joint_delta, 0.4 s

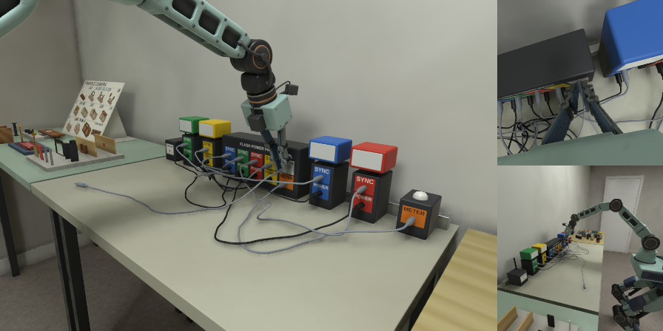R joints 12 43 5 70 1 41 -11, 753 -97 96, 44 0 -90, 1 -100 0, 11. Torso joints 222. Base. Camera 115 -565 312, 71 65 -27, 68 -74 2

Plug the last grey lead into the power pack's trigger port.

R502496501506500499499513 B500500500
